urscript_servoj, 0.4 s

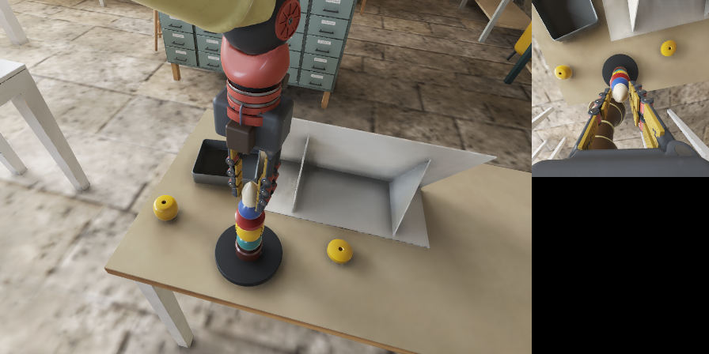R joints 41 28 29 63 0 61 161, 560 -457 226, 0 0 -100, -37 -93 1, 36. Torso joints 255. Camera 255 -461 604, 67 -4 -74, 1 -100 6
servoj([0.7113, 0.4808, 0.5050, 1.0952, -0.0054, 1.0564, 2.8145])
rq_move(185)
set_torso([0.255])

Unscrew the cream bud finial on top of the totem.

servoj([0.7124, 0.4774, 0.5025, 1.1024, -0.0055, 1.0525, 2.1271])
rq_move(208)
